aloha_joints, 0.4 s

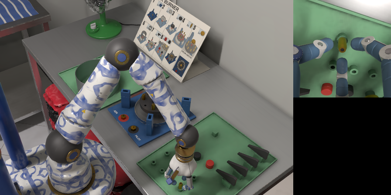R joints -5 36 -44 123 42 37 -150, 383 -197 57, 0 0 -100, 14 99 0, 30, tips 0 -23 146, 20 11 147, -20 11 147. Torso joints 583. Base. Camera -149 -734 1175, 42 59 -69, 82 -58 0
[-0.096, 0.631, -0.765, 2.145, 0.734, 0.653, -2.616, 0.21, 0.000, -0.023, 0.146, 0.020, 0.011, 0.147, -0.020, 0.011, 0.147, 0.583, 0.000, 0.000, 0.000]

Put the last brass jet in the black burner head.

[-0.053, 0.664, -0.710, 2.150, 0.779, 0.607, -2.652, 0.11, 0.000, -0.017, 0.146, 0.012, 0.007, 0.147, -0.012, 0.007, 0.147, 0.583, 0.000, 0.000, 0.000]
